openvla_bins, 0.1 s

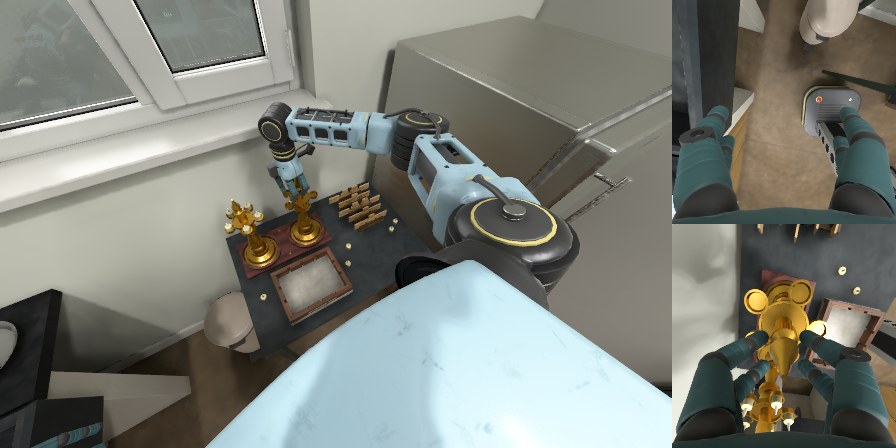R -132 -101 684, 0 57 82, 66 62 -43, 31, tips 19 -23 131, 19 24 131, -19 24 131, -19 -24 131. L -483 425 378, 0 58 82, 73 -56 39, 112, tips 19 66 131, 19 -66 131, -19 -66 131, -19 66 131. Base. Head -43 55. Camera 765, 0 -57 -82

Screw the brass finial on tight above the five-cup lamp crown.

128 128 127 128 124 124 50 128 130 128 128 126 128 128 126 128 128 130 128 128 128 128 128 128 128 255 128 128 128 128 128 128 128 128 128 128 128 128 128 128 128 128 128
